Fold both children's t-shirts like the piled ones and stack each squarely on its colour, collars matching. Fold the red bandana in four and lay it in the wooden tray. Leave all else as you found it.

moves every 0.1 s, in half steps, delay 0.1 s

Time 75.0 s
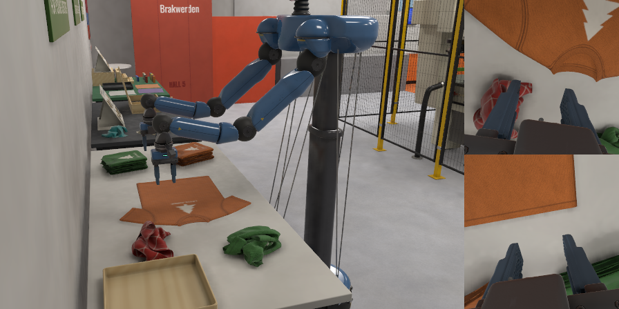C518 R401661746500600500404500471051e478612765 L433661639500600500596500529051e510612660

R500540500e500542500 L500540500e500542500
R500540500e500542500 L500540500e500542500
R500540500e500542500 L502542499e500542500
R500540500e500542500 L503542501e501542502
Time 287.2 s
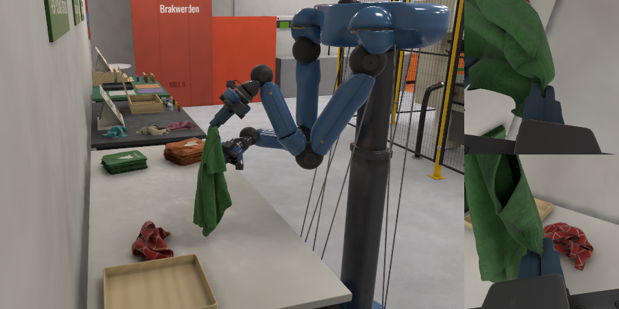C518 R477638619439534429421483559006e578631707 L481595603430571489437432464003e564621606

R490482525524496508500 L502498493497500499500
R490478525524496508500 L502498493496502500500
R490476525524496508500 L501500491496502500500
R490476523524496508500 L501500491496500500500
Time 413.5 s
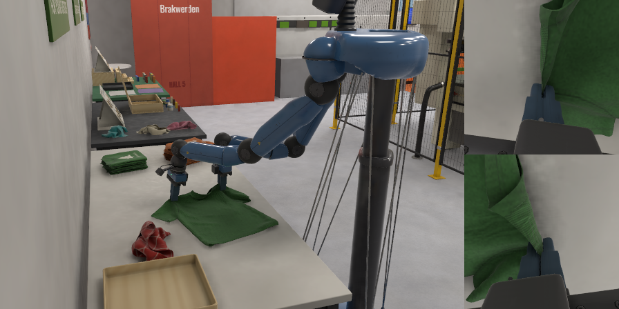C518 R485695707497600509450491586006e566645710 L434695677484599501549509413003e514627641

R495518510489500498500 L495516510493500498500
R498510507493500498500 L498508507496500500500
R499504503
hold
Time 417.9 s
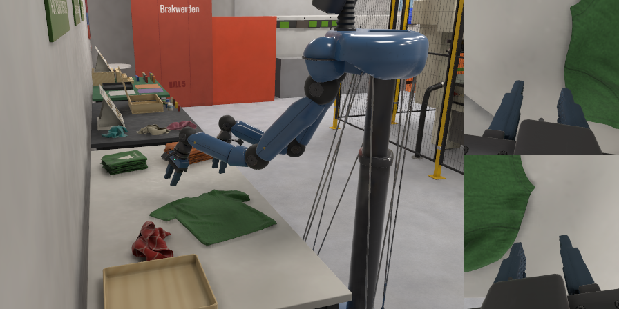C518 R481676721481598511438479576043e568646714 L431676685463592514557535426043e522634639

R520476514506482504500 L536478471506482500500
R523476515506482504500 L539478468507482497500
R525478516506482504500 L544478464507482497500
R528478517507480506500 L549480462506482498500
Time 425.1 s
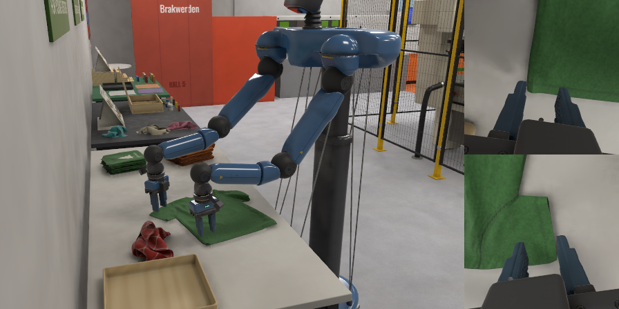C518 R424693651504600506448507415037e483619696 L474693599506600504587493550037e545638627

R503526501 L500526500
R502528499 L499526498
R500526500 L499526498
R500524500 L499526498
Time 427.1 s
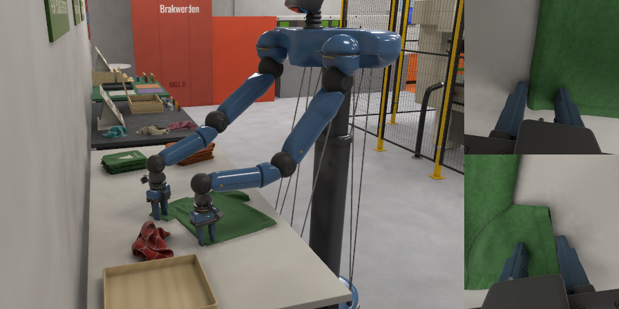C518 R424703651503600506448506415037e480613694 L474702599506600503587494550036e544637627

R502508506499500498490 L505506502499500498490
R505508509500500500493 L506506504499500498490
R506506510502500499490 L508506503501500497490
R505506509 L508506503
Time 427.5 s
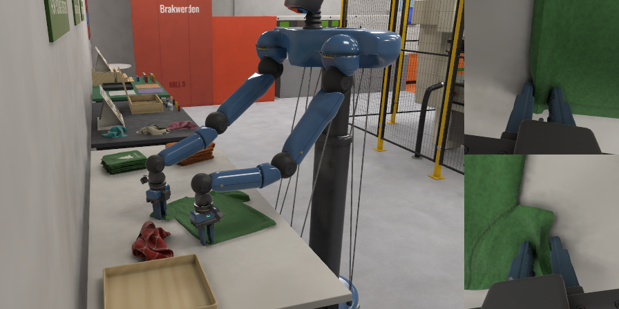C518 R424703652503600505448506415023e481616695 L475702599506600503587494550021e545638627

R505506507500500500483 L506506504500500500483
R506506510 L508506505
R509508513 L514506508
R509506513 L514506508
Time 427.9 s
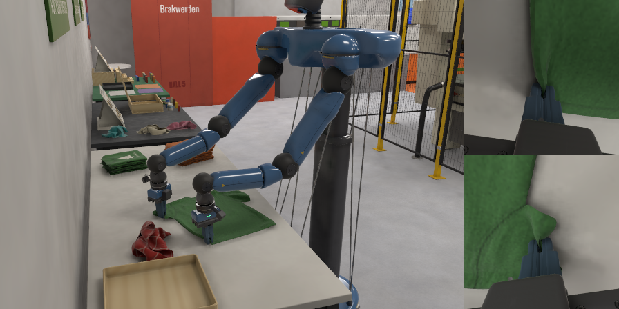C518 R425703653503600506448506415004e484620697 L476702600506600503587494550004e546639628

hold
R501508504
hold
hold
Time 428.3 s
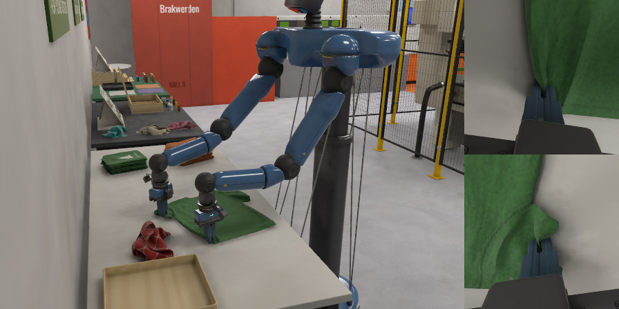C518 R426703655503600506448506415004e485622698 L478702601506600503587494550004e548640629

R501504504
R503502503500502500500 L501504502500500500500
R503496503498504501500 L503500501499500503500
R506488504499506503500 L503496501
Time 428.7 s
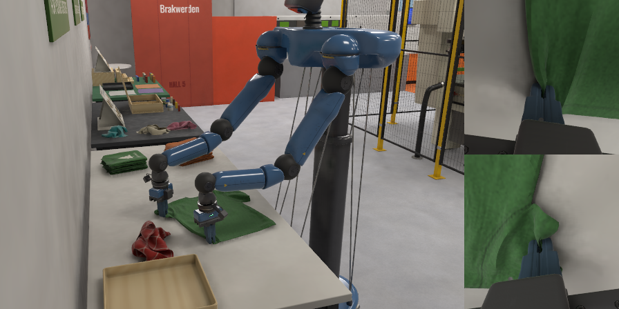C518 R427703655503600506448506415004e486623699 L478702601506600503587494550004e548640629

R508478505498508505500 L505492502498500505500
R511472506496510506500 L506488504496500506500
R516466509494512507500 L506486504495500508500
R520464512495514508500 L506482504495500508500
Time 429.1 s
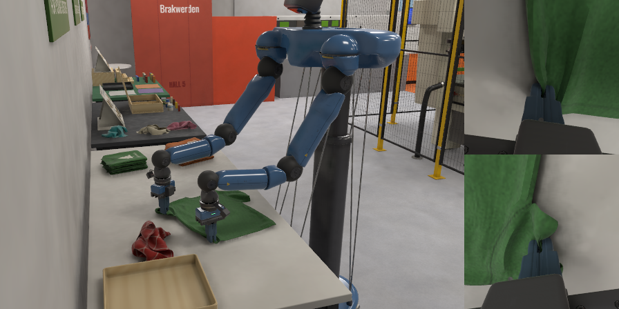C518 R428698656500600503443503418004e491630703 L478701601502600501587498550004e551642630

R523464515495516508500 L508484503495500508500
R525464514495516508500 L508484505495500508500
R529466514495516508500 L508484505495500510500
R532468517495516508500 L511484506495500510500
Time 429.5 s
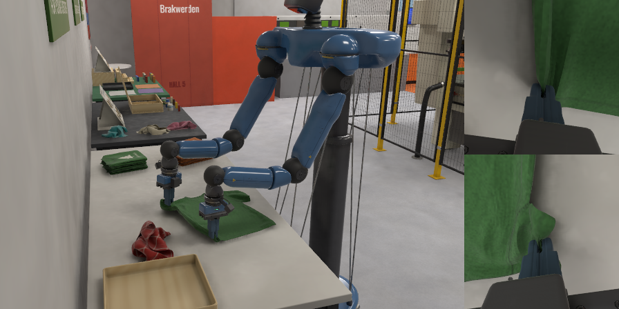C518 R433690659493600499434495425004e499638709 L480697602496600497587505550004e557645633

R534472521495516508500 L511486506495500508500
R536476520495516508500 L511488506495500508500
R536480520495516508500 L514490508495500508500
R537484522495516508500 L514492508495500508500
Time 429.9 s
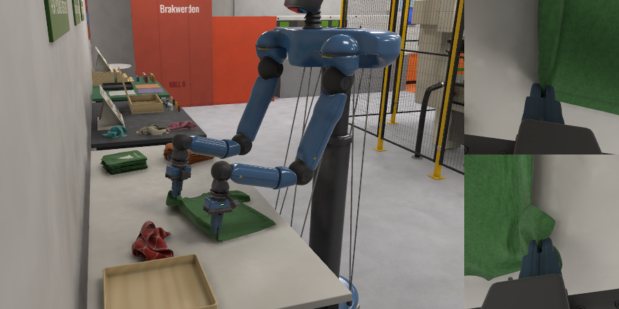C518 R440684663486599496426487434004e508644715 L482694604488599493586513549004e563648635

R538488522493516509500 L514494508495500510500
R540492521493516509500 L514496508495500510500
R539496523495514508500 L514496508495500508500
R539500523495514508500 L513498506493500509500
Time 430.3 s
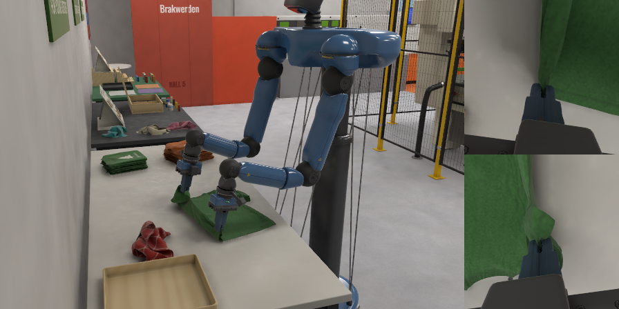C518 R449681668478597493420478444004e518649722 L485693605481598489585521549004e570651638

R538504522495516508500 L514502508493500509500
R538508522495516508500 L512502508495500510500
R537514522495516508500 L512504508495500510500
R536518520494516511500 L511506506495500510500
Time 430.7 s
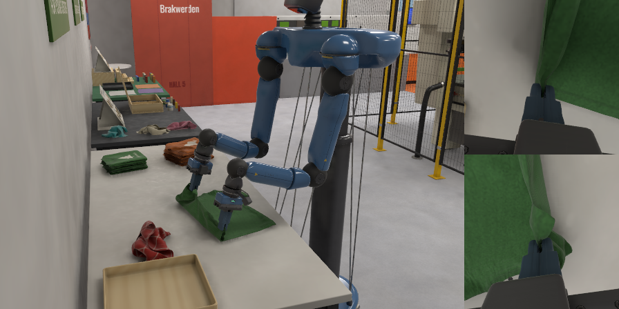C518 R457682673471595492416471455004e528653729 L488693607475596485583529548004e577652641

R535522519493516509500 L511508506495500508500
R532524517495516508500 L511510506495500508500
R528526517495516508500 L511512506494500511500
R527530515493516509500 L510512505494500511500
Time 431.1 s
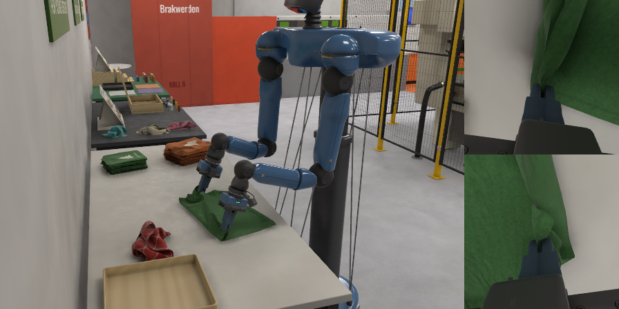C518 R465686677463593492413463467004e538654738 L490694608468593481581537546004e584654644

R525532514493514509500 L508512503495500508500
R522532513495514508500 L508512503495500508500
R515532511495514508500 L506512504497500508500
R511528506496512506500 L505512502497500508500
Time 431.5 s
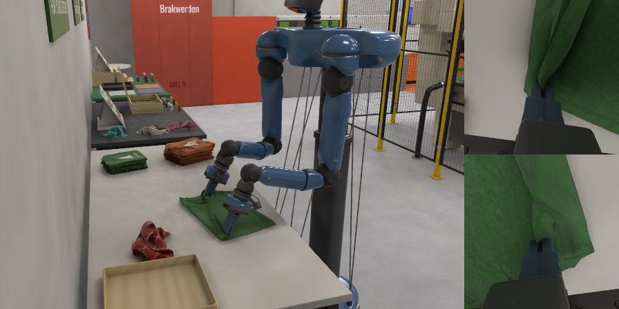C518 R470693680456590492413456479004e545654746 L492697609462590477578545545004e591654646

R508522503498508505500 L503510501496500506500
R505516502498506505500 L503510501497500503500
R505512502497506503500 L501506502499500503500
R503508503
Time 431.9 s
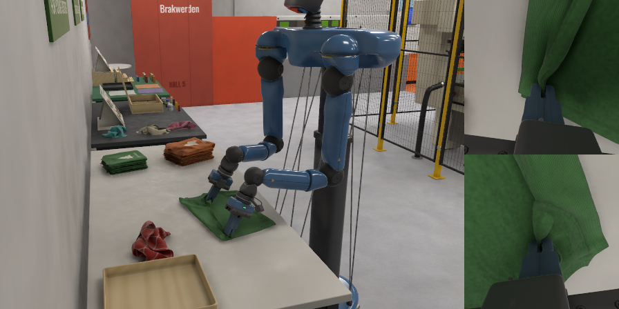C518 R472698681452587493414451486004e547653750 L493699610458587475576549543004e594654647

L500500500
hold
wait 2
R502500499
R503500501 L502500499
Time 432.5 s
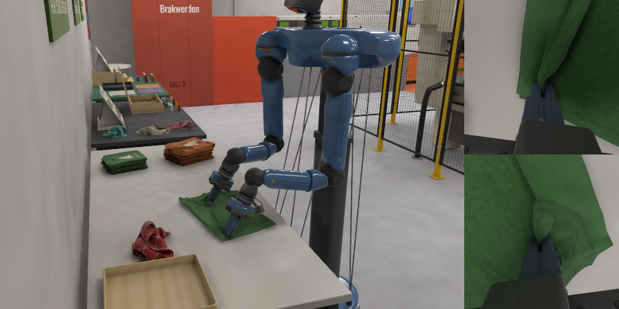C518 R472699682451587493414451488004e547653750 L493700610457587475575549543004e595654647

R505500502499500498500 L503500501
R508500503 L503502503502500499500
R508500505501502497500 L505502502501500497500
R508500505 L504500500501500497500
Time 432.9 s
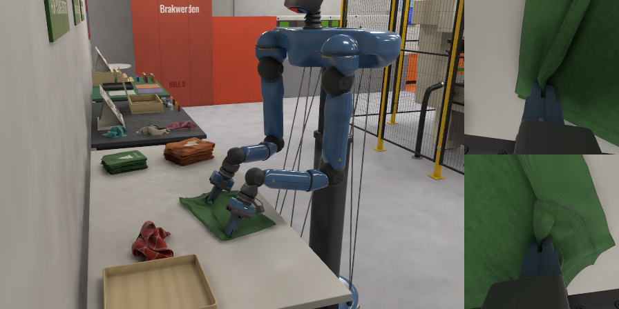C518 R473700682452587493413451488004e548653751 L493700610458587476576549544004e595654647

R508500503500500496500 L503500503501500497500
R508502503500500494510 L505500502502500495511
R507500502501500491500 L505498502503500492500
R507498502500500489500 L505496502505500492500
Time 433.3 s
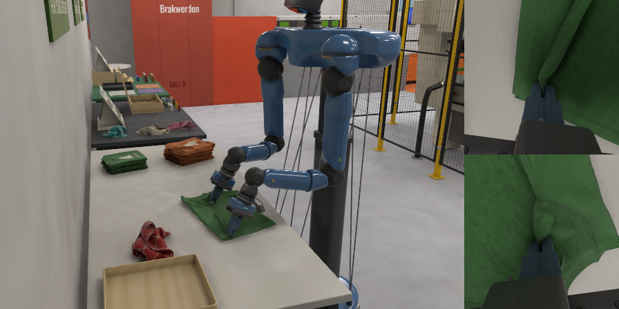C518 R475700683455589494412454488004e548653751 L495700611460589477577546544004e594654647

R505496502502500489500 L505496502506500489500
R506494500502500489506 L506496504506500489513
R506494500502500489500 L506496504506500489500
R507498502501500487500 L506496504506500489503
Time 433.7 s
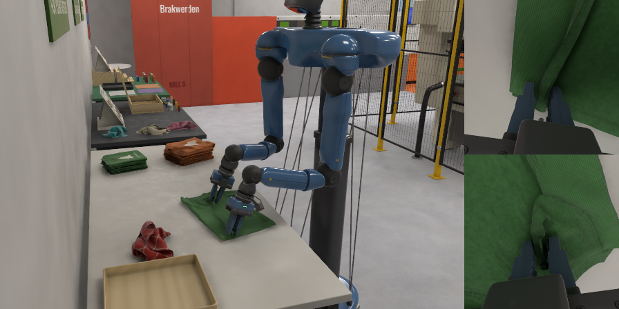C518 R476699683462592495408462487020e547653749 L496699611467592481580538546020e591654646

R509500501501500487500 L508498505506500489500
R511500500502500489500 L511500506506500489500
R513500501502500489500 L511500506506500489500
R516500502503500486503 L514502508506500489500
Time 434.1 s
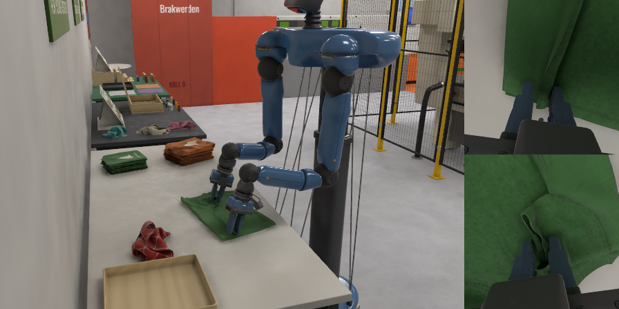C518 R478699683471596496405471487020e545654747 L498699612475596485583529548023e588654645

R519502504503500486500 L516502509506500489500
R519502504501500487504 L516502509508500486500
R520500503501500487500 L517502511508500486500
R520500503501500487500 L519500510506500489500
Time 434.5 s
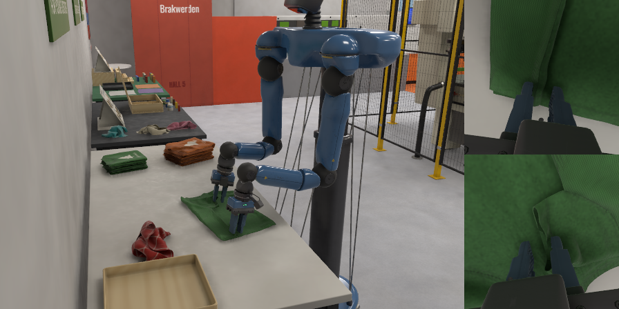C518 R482699684481598497403481486024e544654746 L501700614483598490585519549023e586654644

R520500503501500487500 L519500510506500489500
R518500502502500489500 L517500511505500492504
R516494502 L514494509
R515486501500500500504 L514488508500500500505
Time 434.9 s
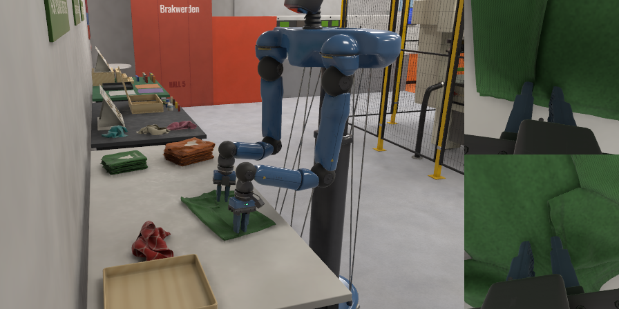C518 R486699684490600499401490486024e544654745 L505700616491599495586510550023e585654644

R516480502 L514482508
R517476504499500503506 L516478509
R516476507500498504500 L519478510499500503500
R517476511498496507508 L522480513496500506503
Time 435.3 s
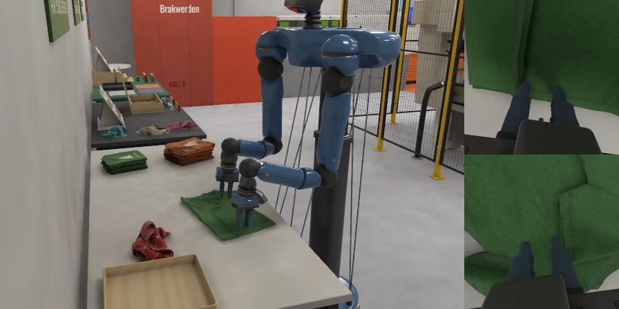C518 R490695685490599498401489486024e545654747 L508696618491599495586510550028e588654645

R517476517499494509500 L527478515496500506500
R520476524499494509500 L530478516496500506500
R522474530498494507500 L534478517496500506500
R522474534498494507505 L540476519498500505504
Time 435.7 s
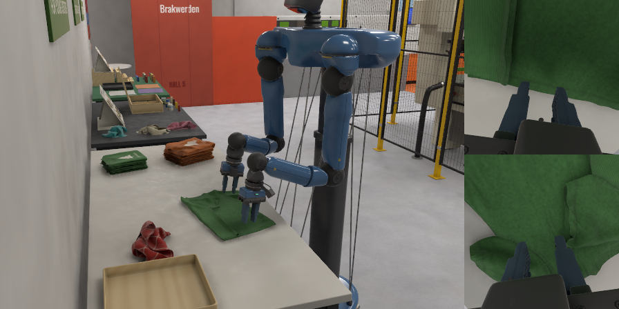C518 R494690689484599497403483483032e549653753 L513691621486599492586516549031e596654647

R522474541499494509500 L542476520498500505500
R524472546497494510500 L545476521496500506500
R525472548497494510500 L548476524496500506500
R525472548498494507500 L548476524498500505500
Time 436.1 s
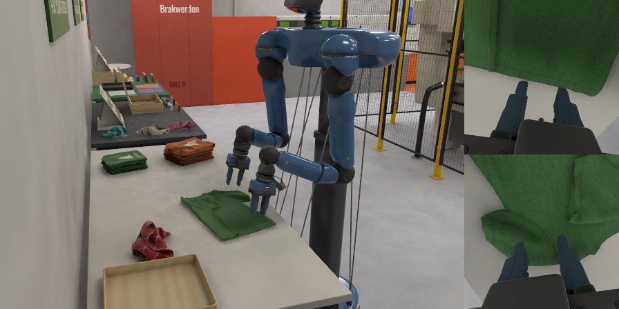C518 R499684697478597494405477478037e556650763 L523686626482598489585521549035e607653650

R519478538500496504500 L537482518
R511488524500498504503 L523488510499500503500
R504496511 L510496505
L503500501
